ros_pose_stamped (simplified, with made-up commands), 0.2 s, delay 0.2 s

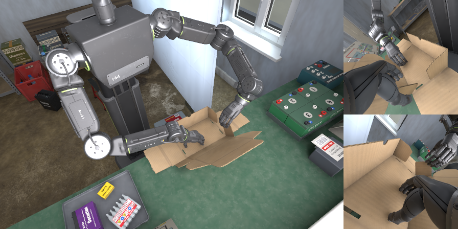R 389 111 774, 0 1 -100, 21 98 1, 56, tips 12 3 104, 17 71 105, 3 73 105, -10 74 102, -24 76 92. L 442 284 856, 0 0 -100, 13 99 0, 45, tips 13 -10 105, 17 -67 105, 3 -68 105, -10 -68 102, -23 -71 92. Base. Camera 787 -253 1616, -55 36 -75, 62 78 -8
right_pose: {position: {x: 0.3895, y: 0.1110, z: 0.7742}, orientation: {x: 0.105, y: 0.994, z: 0.003, w: 0.001}}
right_gripper: {position: 0.0564}
right_thumb: {thumb_x: 0.0121, thumb_y: 0.0028, thumb_z: 0.1042}
right_index: {index_x: 0.0170, index_y: 0.0708, index_z: 0.1050}
right_middle: {middle_x: 0.0032, middle_y: 0.0728, middle_z: 0.1046}
right_ring: {ring_x: -0.0103, ring_y: 0.0742, ring_z: 0.1020}
right_little: {little_x: -0.0235, little_y: 0.0757, little_z: 0.0915}
left_pose: {position: {x: 0.4416, y: 0.2835, z: 0.8558}, orientation: {x: 0.066, y: 0.998, z: 0.000, w: 0.000}}
left_gripper: {position: 0.0454}
left_thumb: {thumb_x: 0.0125, thumb_y: -0.0098, thumb_z: 0.1046}
left_index: {index_x: 0.0174, index_y: -0.0674, index_z: 0.1050}
left_middle: {middle_x: 0.0033, middle_y: -0.0682, middle_z: 0.1053}
left_ring: {ring_x: -0.0101, ring_y: -0.0682, ring_z: 0.1020}
left_little: {little_x: -0.0232, little_y: -0.0709, little_z: 0.0919}
base: {forward: 0.0000, left: 0.0000, turn_left: 0.000}

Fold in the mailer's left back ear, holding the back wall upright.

right_pose: {position: {x: 0.3890, y: 0.1083, z: 0.7629}, orientation: {x: 0.105, y: 0.995, z: -0.001, w: 0.000}}
right_gripper: {position: 0.0548}
right_thumb: {thumb_x: 0.0123, thumb_y: 0.0063, thumb_z: 0.1050}
right_index: {index_x: 0.0179, index_y: 0.0732, index_z: 0.1054}
right_middle: {middle_x: 0.0032, middle_y: 0.0737, middle_z: 0.1050}
right_ring: {ring_x: -0.0102, ring_y: 0.0743, ring_z: 0.1017}
right_little: {little_x: -0.0233, little_y: 0.0749, little_z: 0.0915}
left_pose: {position: {x: 0.4510, y: 0.2816, z: 0.8224}, orientation: {x: 0.075, y: 0.997, z: -0.001, w: 0.000}}
left_gripper: {position: 0.0322}
left_thumb: {thumb_x: 0.0126, thumb_y: -0.0164, thumb_z: 0.1046}
left_index: {index_x: 0.0173, index_y: -0.0613, index_z: 0.1051}
left_middle: {middle_x: 0.0033, middle_y: -0.0602, middle_z: 0.1053}
left_ring: {ring_x: -0.0101, ring_y: -0.0602, ring_z: 0.1020}
left_little: {little_x: -0.0232, little_y: -0.0643, little_z: 0.0920}
